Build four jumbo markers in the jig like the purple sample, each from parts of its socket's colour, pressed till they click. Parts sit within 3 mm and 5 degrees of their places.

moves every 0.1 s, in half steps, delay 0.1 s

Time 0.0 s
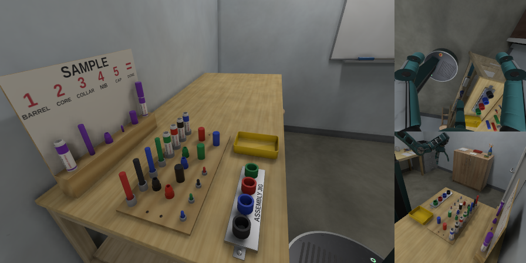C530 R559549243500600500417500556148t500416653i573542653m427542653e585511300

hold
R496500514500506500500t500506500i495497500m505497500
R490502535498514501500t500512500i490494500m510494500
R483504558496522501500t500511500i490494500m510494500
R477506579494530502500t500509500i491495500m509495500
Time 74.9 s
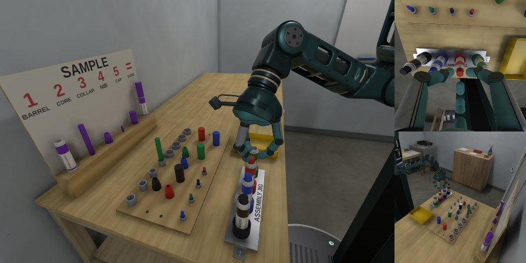C530 R527568342500600500574500567025t500479651i518510651m482510651e603534352

R440452528t500505498i493496497m507496497
R421470537t500499501i501500501m499500501
R411488542t500503499i496498499m504498499
R408502545t500498501i503502502m496502502
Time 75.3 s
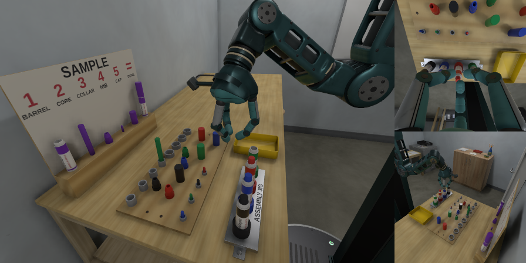C530 R513559348500600500574500567020t500480651i515509651m485509651e586534353

R410510544t500502499i498499499m502499499
R411516542t500506498i492496497m508496497
R411520542t500499500i500500501m500500501
R411520542t500502500i496498499m504498499
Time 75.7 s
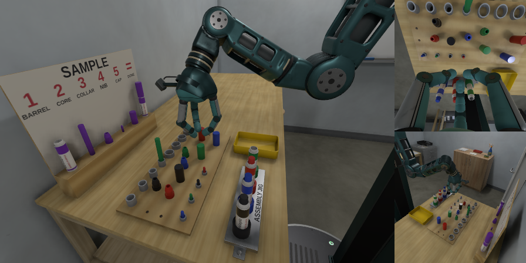C530 R493561357501600500574500567012t500484650i512507650m489507650e568530357

R409520542t500496503i506504503m494504503
R411522542
R417520540t500497501
R425518535t500499500
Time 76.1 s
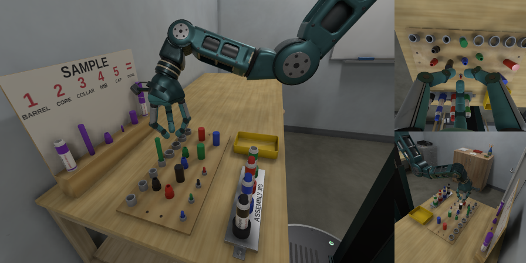C530 R474566367501600500574499567021t500480653i516509652m484509652e551522362

R442514527
R463508517
R483504508
hold
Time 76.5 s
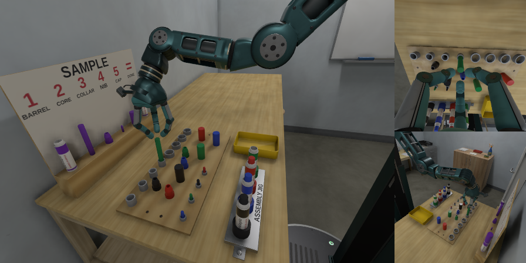C530 R463568372501600500574500567023t500480652i517510653m483510653e540513366

R500500500
hold
R500502500
R500514500
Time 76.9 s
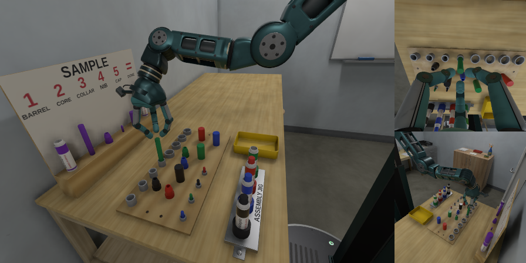C530 R463569372500600500574500567023t500480652i517510653m483510653e540513367

R500526500
R500528500
R500524500
R500514500
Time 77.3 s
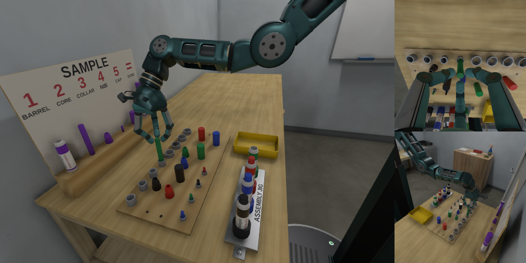C530 R463574372500600500574500567023t500480652i517510653m483510653e539513367

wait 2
Rt500503500i497499500m503498500
Rt500505500i495497500m505497500
Rt500505500
Rt500505500i495497500m505497500
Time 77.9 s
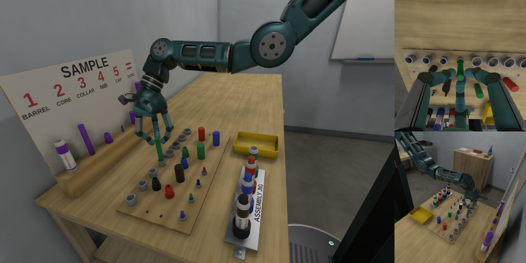C530 R463575372500600500574500567019t500482652i515509653m485509653e539513367

Rt500505500i495497500m505497500
Rt500503498i496497497m504497497
Rt500507495i489494493m510494493
Rt500512493i484491489m516491489
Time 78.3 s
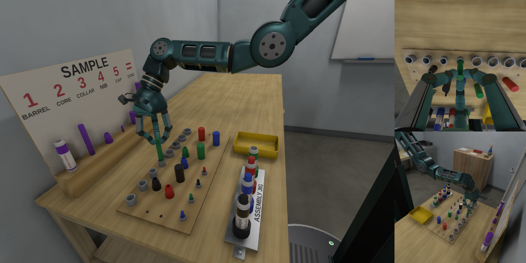C530 R463575372500600500574500567012t500485653i512507653m488507653e539513367

R500496500i484491490m516491490
R500478500
R502454500
R506428499
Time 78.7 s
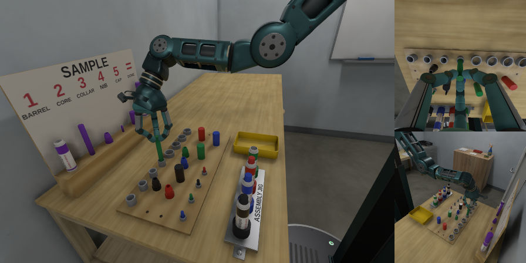C530 R463571372500600500574500567010t500486652i511507652m489506652e540513367

R518412496
R543416490
R569432484
R588452478
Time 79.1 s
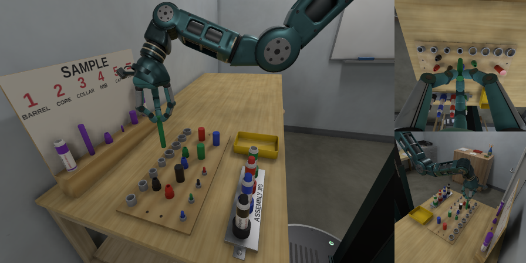C530 R469554371499600500574500567010t500486652i511507652m489506652e542515366

R600468477
R604484476
R604492474
R606498472
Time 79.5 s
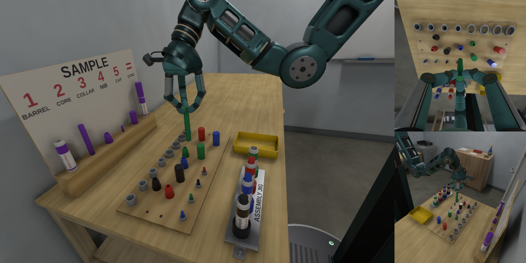C530 R490548366499600500574501567010t500486652i511507652m489506652e556525363

R606500474
R606502474
R606502474
R600502475
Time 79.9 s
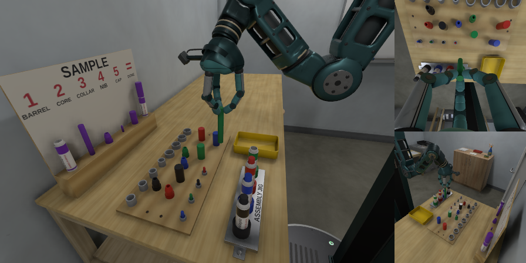C530 R516547359499600500574501567010t500486652i511507652m489506652e578533357

R592500478
R571500484
R547502488
R522502494
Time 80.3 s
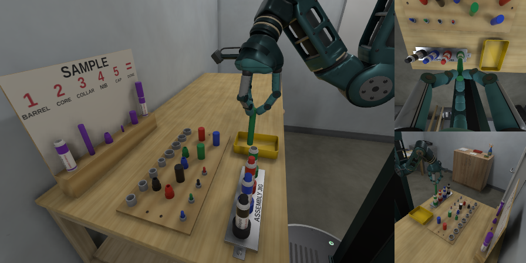C530 R531547356499600500574501567010t500486652i511507652m489506652e590534353

hold
R498500500
hold
hold
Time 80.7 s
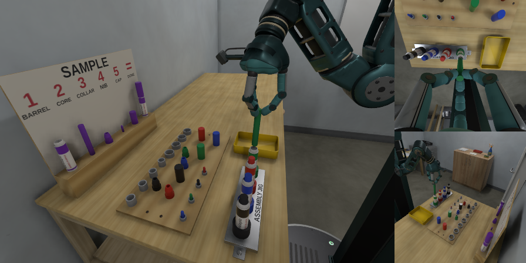C530 R533547355500600500574500567010t500486652i511507652m489506652e592535352

hold
hold
R500504502
R500510502
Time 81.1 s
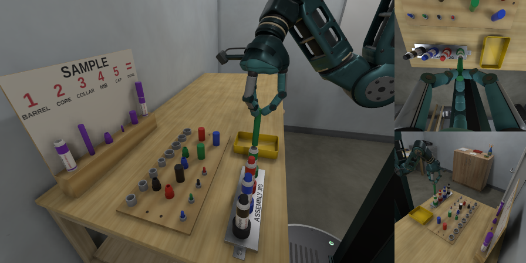C530 R533547355500600500574500567010t500486652i511507652m489506652e592535352

R500514502
R500520500
R500536500
R500550500
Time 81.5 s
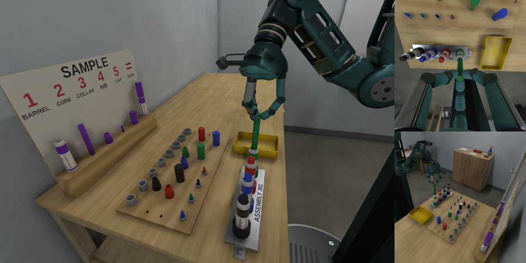C530 R533552356500600500574500567010t500486652i511507652m489506652e595535352

R500564500
R500572500
R500566500
R502556500
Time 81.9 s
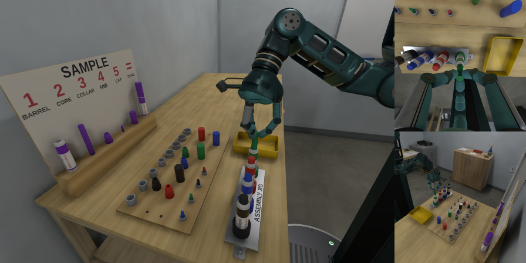C530 R533566356501600500574500567010t500486652i511507652m489506652e603534349

R502540500
R500524500
R500512500
hold
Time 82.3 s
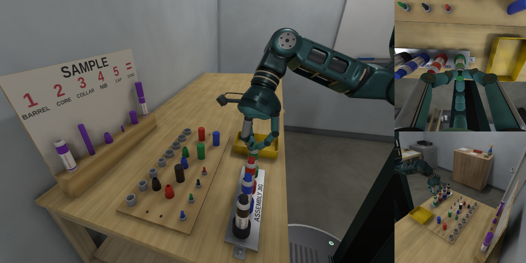C530 R533573356500600500574500567010t500486652i511507652m489506652e606534348

hold
R500500500
hold
hold
hold
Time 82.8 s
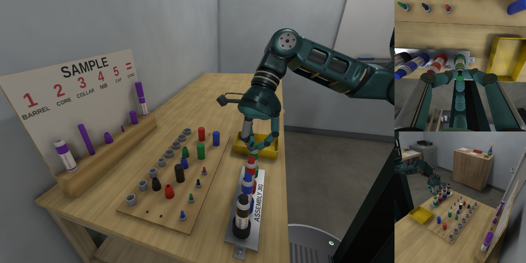C530 R533573356500600500574500567010t500486652i511507652m489506652e606534348

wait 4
Rt500508496i489493494m510493494
Rt500502499i497498499m503498499
Rt500499500i501500500m499500500
Rt500499500i501501500m499501500
Rt500498500i501501500m499501500
Rt500498500i502501500m498501500
Rt500494500i506504500m494504500
Rt500494500
Rt500496500m495503500
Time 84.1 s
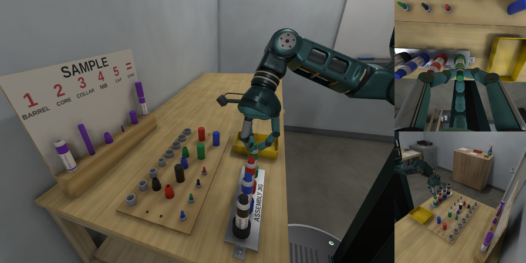C530 R533573356500600500574500567019t500482652i515509652m485508652e606534348

hold
hold
hold
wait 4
R500482500i499499500m501499500
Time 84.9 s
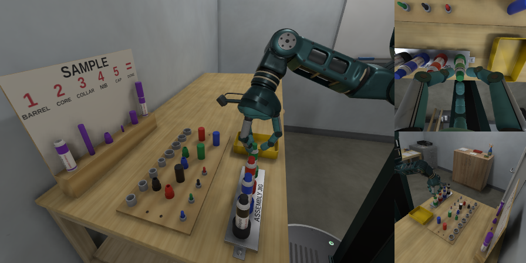C530 R533573356500600500574500567028t500478652i519511652m480511652e606534348

R496464502i500500501m501500500
R484462505500498500500i501500500
R467472509500496500500
R443490513500496500500
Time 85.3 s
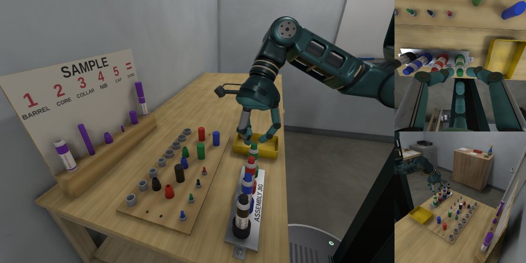C530 R531567356500600500574500568028t500478652i519511653m481511652e603534349

R425510517500494498500
R415524520500494500500
R414532522500494500500
R414536522500494500500i499500500
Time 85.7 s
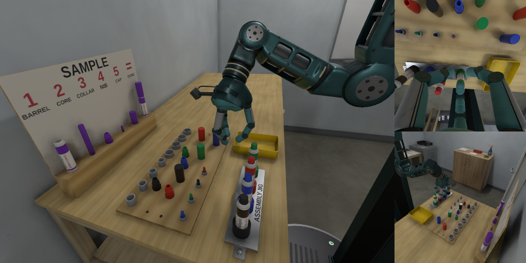C530 R514570360500600500571500570028t500478652i520511652m481511652e588534354

R416538522500492502500
R416538522500492502500
R416538522500494502500
R421536519500494502500
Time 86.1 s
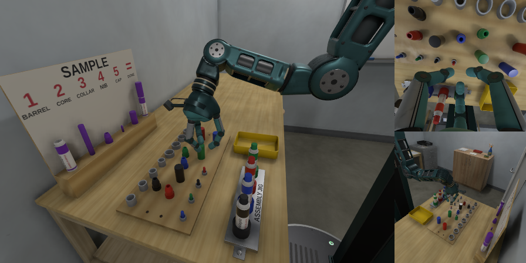C530 R496578365501600500567500574028t500478652i519511652m481511652e572531359

R433534516500494502500
R453530512
R472524507
R488514503
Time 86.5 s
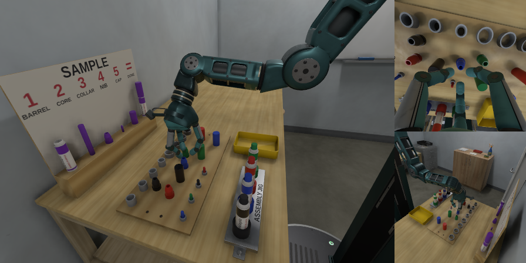C530 R483585368501600500565500576028t500478652i519511652m481511652e558526363

hold
hold
hold
R500512500
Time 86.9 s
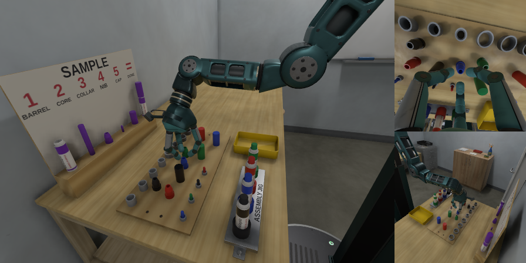C530 R482586368500600500565500576028t500478652i519511652m481511652e556525363

R500524500
R498532500
R498536500500498500500
R500532500
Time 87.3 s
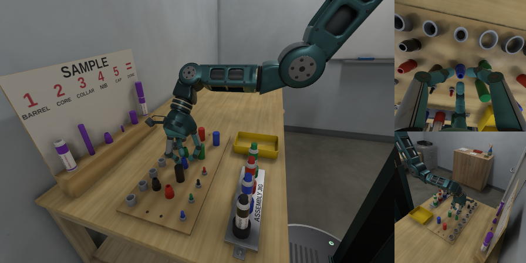C530 R482592368500600500565500576028t500478652i519511652m481511652e556524363

R500522500
R500512500
hold
hold
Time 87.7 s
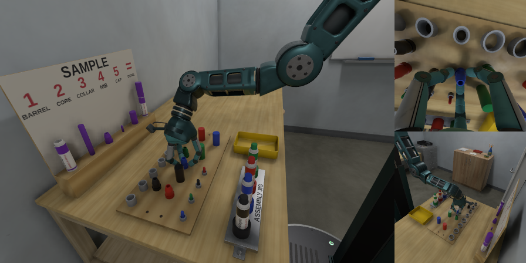C530 R482596368500600500564500577028t500478652i519511652m481511652e555524364

hold
Rt500504500i496498500m504498500
hold
Rt500504500i496498500m504498500
Rt500504500i496497500m504498500
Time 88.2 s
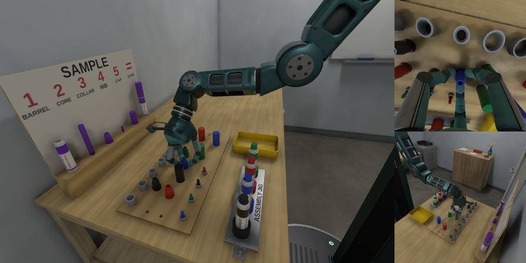C530 R482596368500600500564500577021t500481652i516509653m484509652e555524364

Rt500504500i495497500m504498500
Rt500504498i494496497m506496497
Rt500513493i482489488m518489488
Rt500522487i471484478m529483478
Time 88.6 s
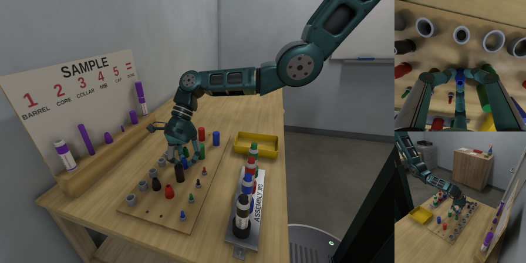C530 R482596368500600500564500577017t500483652i514508653m486508653e555524364

R502490500t500524485i470482476m530483476
R504470498
R511452487t500523486m529483477
R526438472
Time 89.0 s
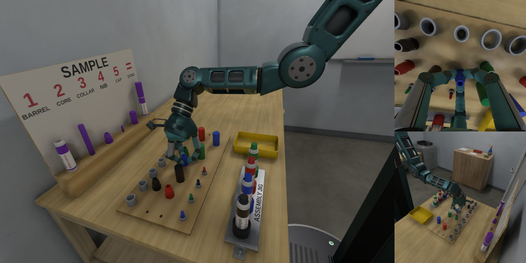C530 R482592368500600500564500577015t500484651i513508652m487508651e556524363

R542436458
R551442447
R559450438
R562456434
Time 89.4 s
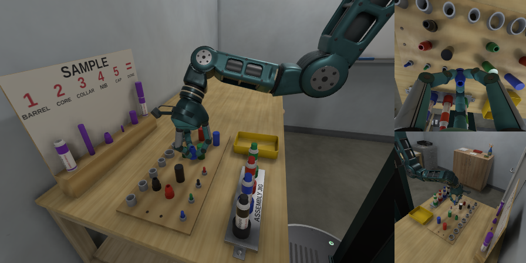C530 R491578358499600500564500577015t500484651i513508652m487508651e565529359

R564462432
R564466432
R564468434
R566468432
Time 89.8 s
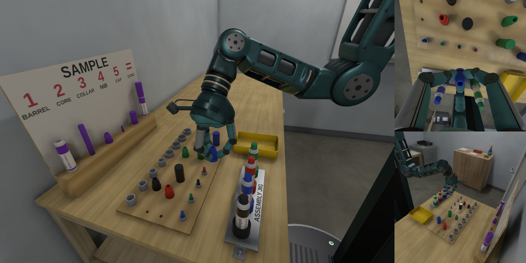C530 R506570343499600500564500577015t500484651i513508652m487508651e578533353

R562470434
R559476438
R548490451
R531506467
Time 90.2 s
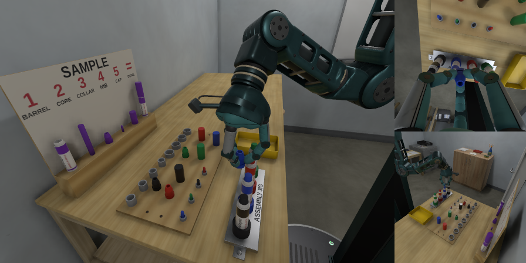C530 R519564330500600500564500577015t500484651i513508652m487508651e589534351

R514512483
hold
R500502500
R500500500
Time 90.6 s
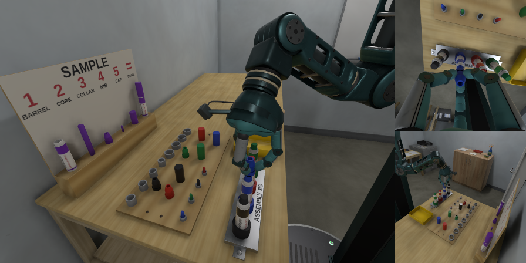C530 R522566327500600500564500577015t500484651i513508652m487508651e593535351

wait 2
R500504500502500500500
R498510500
R498518500502500500500
R500524500
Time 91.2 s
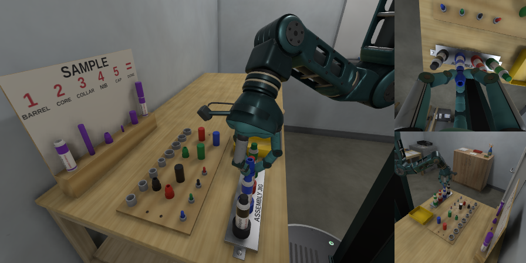C530 R522567326500600501564499577015t500484651i513508652m487508651e593535351

R502522500
R502518502
R500514500
R500512500
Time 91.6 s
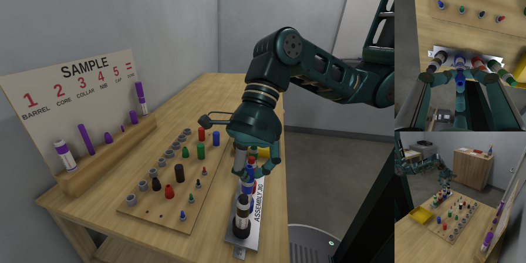C530 R522572327500600501564499577015t500484651i513508652m487508651e595535352

R500512500
R500514500
R502520502
R502524502
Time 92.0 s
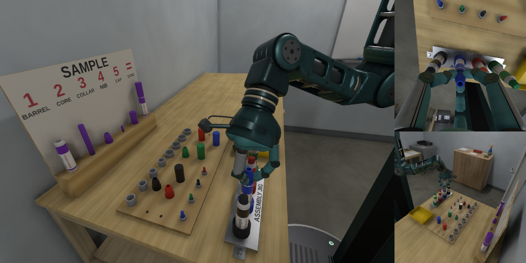C530 R522573327500600501564499577014t500484651i513507651m487507651e595534352

R502524502
hold
hold
R502514500t500512494i484491491m516491491
R502504500t500499500i499500500m501500500
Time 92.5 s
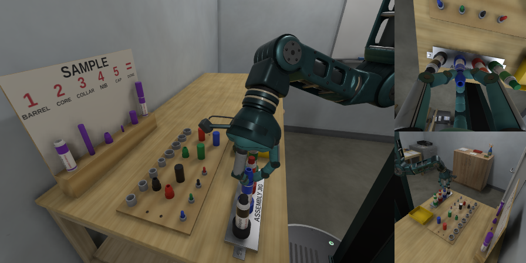C530 R522574327499600501564500577014t500484651i513507651m487507651e595534352

R502502500i501500500m499500500
Rt500499500i501500500m499500500
Rt500499499i501500499m499500499
Rt500498500i501501500m499501500
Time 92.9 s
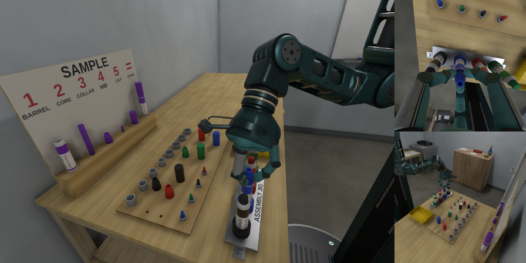C530 R522574327500600501564499577019t500482651i515509652m485509651e595535352

Rt500493500i506503500m494504500
Rt500492501i507504500m494504501
Rt500494501
Rt500499501i503502501m497502501
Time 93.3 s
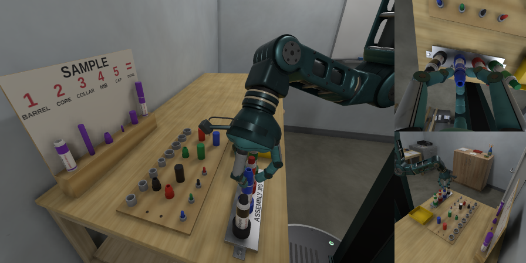C530 R522574327500600501564499577030t500476651i520511652m481511651e595535352

R500496500i499499501m501499501
R498478500t500504501i497498501
R498456500t500503499i496498498m504498498
R496446502t500512495i486492493m515492493
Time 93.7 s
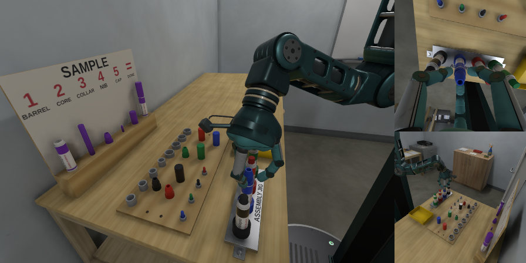C530 R522571327500600501564499577031t500476653i521512653m480512653e594535352

R488448503t500503499i496498499m504498499
R468470507t500508497i490494496m509495496
R447496513t500495503i506504504m492504504
R427520519
